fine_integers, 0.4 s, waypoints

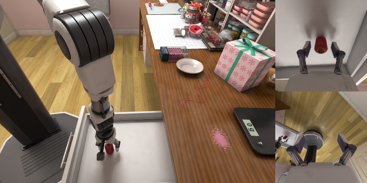R 680 -248 939, 0 0 -100, 0 -100 0, 96. L 397 272 531, -1 0 -100, -68 -73 0, 64. Camera 727 167 1197, -56 45 -69, 62 78 1
67951,-24813,93884,31405,0,-28,9600,39719,27227,53073,29195,-11521,-75,6420

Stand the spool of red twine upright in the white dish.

67898,-24900,93901,31400,-3,-30,9600,39735,27175,52243,29208,-11529,-21,6417
